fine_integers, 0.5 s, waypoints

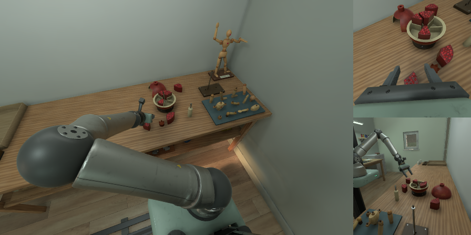R 532 130 103, 61 -30 -73, -48 -88 -4, 66. Camera 3 125 736, 57 -20 -79, -33 -94 0
53198,13036,10291,27024,-7132,10783,6553

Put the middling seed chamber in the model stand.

50378,15445,7516,27248,-4390,12164,6553
